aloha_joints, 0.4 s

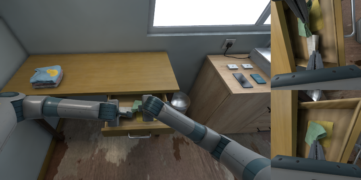R joints 28 22 -54 117 13 -94 -32, 565 -71 809, 50 8 -86, -87 0 -50, 3. L joints 62 30 -101 117 28 -78 7, 549 74 797, 47 -8 -88, -88 0 -48, 3. Torso joints 767. Base. Head -3 49. Camera 133 -4 1489, 66 -3 -75, -5 -100 0
[1.090, 0.523, -1.759, 2.050, 0.484, -1.364, 0.117, 0.03, 0.487, 0.379, -0.941, 2.036, 0.232, -1.633, -0.559, 0.02, 0.767, 0.000, 0.000, 0.000, -0.050, 0.851]

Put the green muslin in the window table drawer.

[1.066, 0.486, -1.762, 2.020, 0.482, -1.368, 0.126, 0.05, 0.468, 0.406, -0.936, 2.045, 0.239, -1.614, -0.561, 0.00, 0.767, 0.000, 0.000, 0.000, -0.051, 0.851]
